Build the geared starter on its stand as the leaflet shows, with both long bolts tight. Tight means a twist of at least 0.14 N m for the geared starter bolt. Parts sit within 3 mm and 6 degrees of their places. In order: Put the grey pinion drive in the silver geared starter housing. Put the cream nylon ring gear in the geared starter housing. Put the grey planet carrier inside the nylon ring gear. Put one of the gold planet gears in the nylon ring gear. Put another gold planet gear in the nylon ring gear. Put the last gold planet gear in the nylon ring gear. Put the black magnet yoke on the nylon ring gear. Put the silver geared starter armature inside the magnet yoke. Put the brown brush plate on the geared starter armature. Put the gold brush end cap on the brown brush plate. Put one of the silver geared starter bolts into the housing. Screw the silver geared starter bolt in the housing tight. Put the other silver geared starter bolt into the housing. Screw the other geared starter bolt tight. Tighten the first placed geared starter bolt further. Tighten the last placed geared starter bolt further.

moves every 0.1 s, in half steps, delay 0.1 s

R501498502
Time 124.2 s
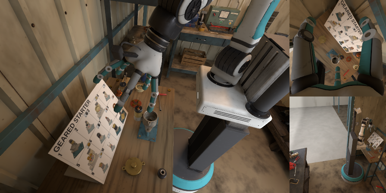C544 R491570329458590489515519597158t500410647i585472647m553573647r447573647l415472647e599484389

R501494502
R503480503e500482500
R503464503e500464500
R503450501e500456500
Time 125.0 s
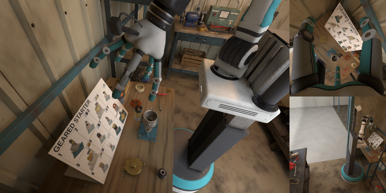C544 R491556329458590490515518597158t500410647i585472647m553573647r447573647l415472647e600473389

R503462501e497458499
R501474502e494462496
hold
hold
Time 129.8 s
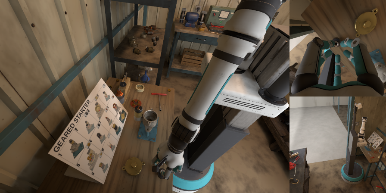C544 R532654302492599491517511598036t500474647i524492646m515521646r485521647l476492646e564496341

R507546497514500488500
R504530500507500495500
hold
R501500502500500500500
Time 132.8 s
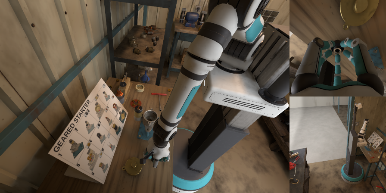C544 R526668319500600500518500598031t500477647i523493646m514520646r486519647l477492646e550509342

Rt500505500i496501500m498497500r503496500l504501500
Rt500505500i496501500m498497500r503496500l504502500
Rt500505500m498497501r501499500
Rt500501500i496502500m497496500l504502500
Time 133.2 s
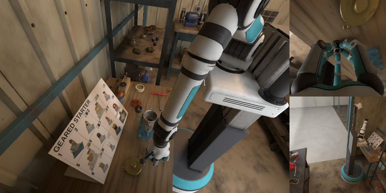C544 R526668319500600500518500598023t500482647i519494646m512516647r488516648l481494646e551509342

Ri496502500m497496500r500500499l504501500
Ri496502500m497495499l505501500
Ri495501500m500499499l500500499
Rt500507497i493502496m495493495r505492496l508503495
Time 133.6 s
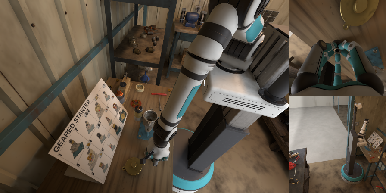C544 R526668319500600500518500598021t500482647i515495647m510514647r488516647l483495647e551509342

Rt500513493i485505490m490486490r510486491l517505490
Rl517505490
hold
R503486503
R502466506500498500500
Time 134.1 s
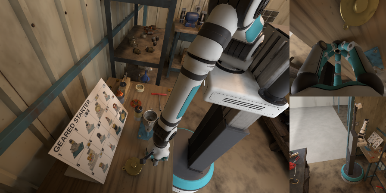C544 R526669319500600500518500598017t500484646i514495646m509513646r490514646l484495646e550509342

R499442520500494500500t500510495
R495424541500490500500
R493420561500488500500t500512494i485506490m490485490r508485491l519505489
R491424573500488500500t500513492i483507488m489484488r510483489l521505487
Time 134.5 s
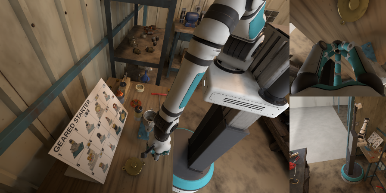C544 R526658324500600500514500599017t500484646i514495646m509513646r490515646l484495646e553500348

R491428579500488500500t500515491i481508487m488482487r511482488l523506486
R491432584502488499500
R490434586502488499500
R490436586502488499500
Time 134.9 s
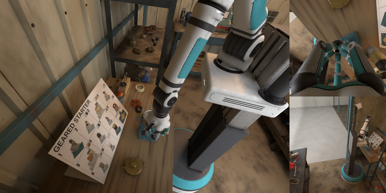C544 R523642340500600500505500600016t500484646i514495645m509513646r491514646l484495646e558486363

R490438586500488500500
R491440588500488500500
R491448579503488501500i482508487r510481487l523506485
R494458565503490501500
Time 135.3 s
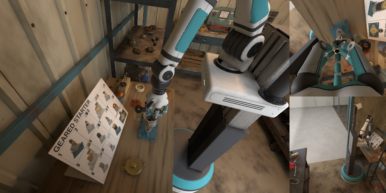C544 R521629359500600499496501600016t500484646i514495645m509513646r491514646l484495646e565476377

R496472543502494499500
R497486519
R500496504
hold
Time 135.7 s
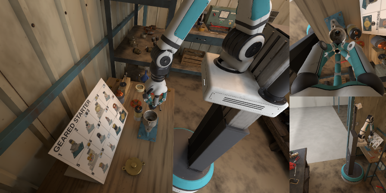C544 R520623369501600500491500600016t500484646i514495645m509513646r490514646l484495646e569473383

hold
hold
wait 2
R504498500
hold
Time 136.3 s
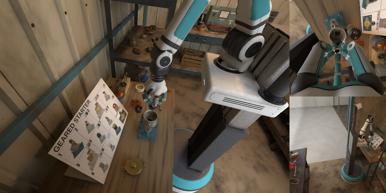C544 R520624369501600500491500600016t500484646i514495645m509513646r490514646l484495646e569473383

hold
Rr509481487
R501500502
R501518502499500498500
R502540504
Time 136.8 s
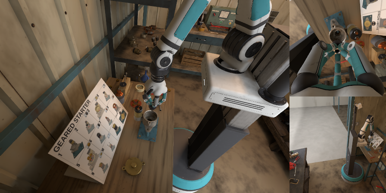C544 R520624368501600500491500600016t500484646i513495645m509513646r490514645l484495646e569473383

R501552502499500498500
R501554502499500498500
R501554502
R503552501t499514492i483509488m489483488r509480487
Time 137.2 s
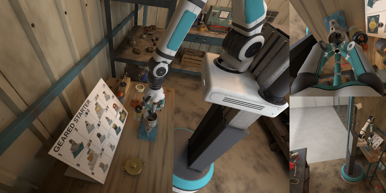C544 R519636369503600500491500600016t500484646i513495645m509513646r490514645l484495646e559479381

R503548503
R503546501
R503538501
R503528501
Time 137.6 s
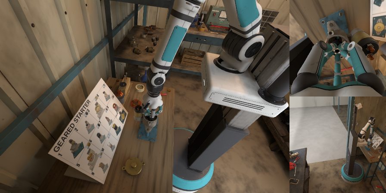C544 R519647369503600500491500600016t500484646i514496645m508513646r490514646l484495646e550487378

R503518501
R503514501
hold
hold
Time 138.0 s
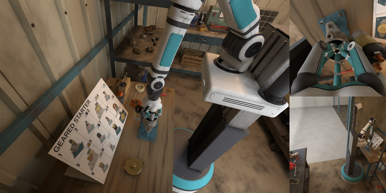C544 R520652369503600500491500600016t500484646i514496645m508513646r490513646l484495646e546491377

Rt499514492i483508488m490482488
hold
R503500501t499511494i487506492m493486492r507485491l518506489
Rt500504498i495502497m497495497r503495497l506502497
Rt500499500i501500500m500501500r499500500l500499500
R501500502
Ri501500500m500501500r500500499l500500499
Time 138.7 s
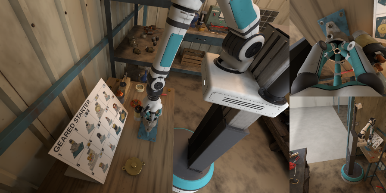C544 R520652369502600500491500600018t500483647i514495646m509513646r489514646l482494647e545491377

Rt500500499m501501500r500501499l500500499
Rt500498499i503499500m502503500r499502500l499500499
Ri504499500m503503500r499502500l499500499
Ri505499500m503504500
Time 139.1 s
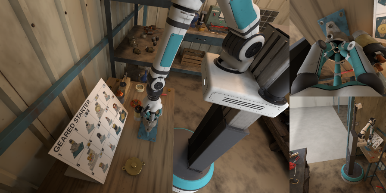C544 R520652369502600500491500600020t500481646i514495645m509513645r488515645l481494646e545491377

Ri505499501m503504501
Ri505499501m503504501
Ri505499502m503504502r499501500
hold
R501500502m503504502
R501498502i504499502m503504502
hold
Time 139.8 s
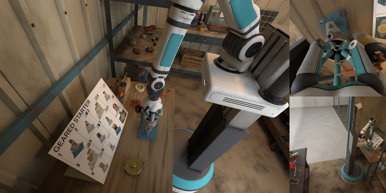C544 R520652369502600500491500600024t500480646i517495645m511516645r487517645l480493646e546491377

Ri504499502m503504502r501500500
Rr501499500
Ri503499502m502503502r501498500
R501496502t500497500i507498502m504506502r499501500l498499500
R501478502t500493501i512496503m508510503r497505501l494498501
R502458504500500504500t500490501i517494502m511514502r494508501l491497501
R503446507496500517500t500489500i513495500m508510500r493510501l489497500
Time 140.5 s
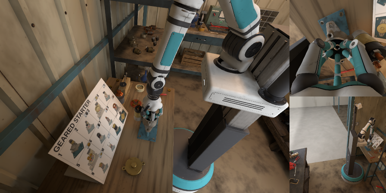C544 R520650369502600500491500600031t500477646i523493647m514521647r487518646l478493646e547490377

R505444511493500526500t500489500i509497499m505507499r493510501l489496500
R502448521494500528500t500489500i507498499m504506499r493510500l488496500
R499452530495500524500t500489500i508497499m505507499r493510500l488496500
R498456542498500520500t500489500i510497500m506508500r493510500l489497500
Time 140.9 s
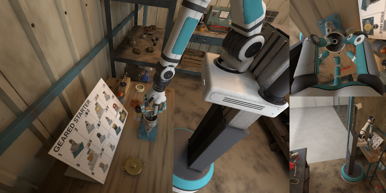C544 R519638371486599497490502600059t500462647i537488647m522531647r478529647l465488647e558479381

R491462568501500513500t500491500i509497500m506507500r494509500l491497500
R485472595507500506500
R482486609509500505500r498503500
R481500613509500507500
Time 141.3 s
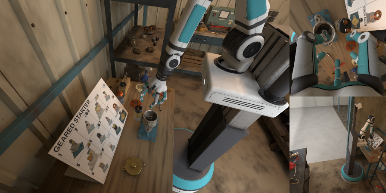C544 R516630387475597498490500600083t500450647i547485647m529540647r471540647l453485647e566474393

R483510613511500511500
R482518611513502516500
R484526608515502522500
R488532602518502523500
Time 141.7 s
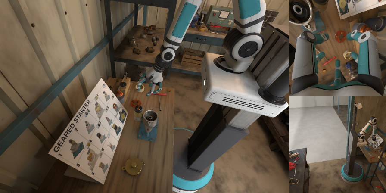C544 R513633407468595504491493599084t500450647i548485647m530540646r471540647l453484647e562476401

R490532593519502527500
R491530584521502530500
R493526568519504525500
R494522550515504516500
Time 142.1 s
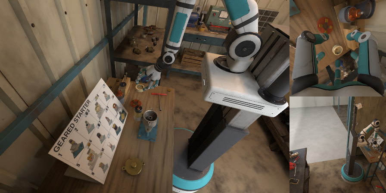C544 R509639427451586516494479598084t500450647i548485647m530540646r471540647l453484647e553485413

R498512527
R501504508503500503500
hold
R504498498
